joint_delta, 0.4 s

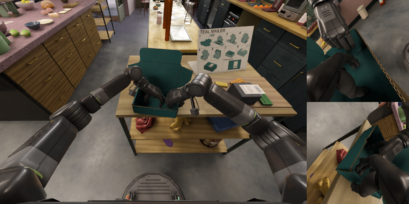R joints 51 37 -53 106 59 -75 -33, 475 -120 894, 29 -23 -93, 17 97 -18, 23, tips 15 25 124, 23 64 125, 6 62 125, -10 40 65, -22 39 59. L joints 63 15 -62 66 87 -74 -58, 510 -5 867, 1 0 -100, 14 99 0, 60, tips 16 -9 124, 24 -84 125, 6 -83 125, -10 -40 65, -21 -39 59. Torso joints 312. Base. Head 0 49. Camera 82 0 1399, 64 0 -77, 0 -100 0

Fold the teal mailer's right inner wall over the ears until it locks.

R456538556481606572446481t500505499i500496499m500497499r500501498l501500498 L496498493497493502499501t499500500i500499500m500498501r500500499l500500500 B500500500 E501500
